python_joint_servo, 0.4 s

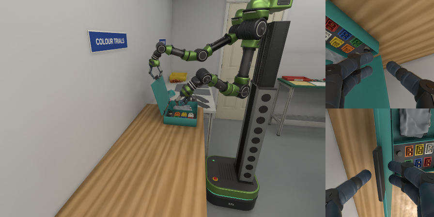R joints -26 56 51 -14 -78 -155, 725 78 1196, -14 0 -99, -99 -1 14, 25, tips 0 -22 146, 12 21 147, -12 21 147. L joints 39 -2 120 20 -73 -160, 484 402 1101, 37 -37 -85, 71 71 0, 19, tips 0 19 146, 12 -18 147, -12 -18 147. Torso joints 799. Base. Camera 377 1436 1494, 20 -90 -38, -98 -21 0
right.servo_j([-0.458, 0.979, 0.893, -0.239, -1.359, -2.698])
right.gripper.move(0.025)
right.move_thumb(0.000, -0.022, 0.146)
right.move_index(0.012, 0.021, 0.147)
right.move_middle(-0.012, 0.021, 0.147)
left.servo_j([0.673, -0.042, 2.102, 0.353, -1.266, -2.786])
left.gripper.move(0.019)
left.move_thumb(0.000, 0.019, 0.146)
left.move_index(0.012, -0.018, 0.147)
left.move_middle(-0.012, -0.018, 0.147)
torso.move(0.799)
base.move(0.000, 0.000, 0.000)

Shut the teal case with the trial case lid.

right.servo_j([-0.488, 0.846, 1.169, -0.275, -1.446, -2.702])
right.gripper.move(0.012)
right.move_thumb(0.000, -0.011, 0.143)
right.move_index(0.012, 0.012, 0.144)
right.move_middle(-0.012, 0.012, 0.144)
left.servo_j([0.674, -0.043, 2.103, 0.353, -1.266, -2.787])
left.move_index(0.012, -0.018, 0.146)
left.move_middle(-0.012, -0.018, 0.146)
